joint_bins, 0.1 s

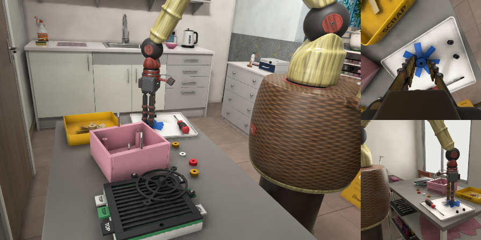R joints 13 29 45 78 1 28 -1, 588 -123 41, 0 1 -100, -22 -98 -1, 37. Torso joints 368. Camera 510 848 434, -4 -93 -37, -100 2 7

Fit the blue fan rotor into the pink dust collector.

128 128 128 128 128 128 128 51 128
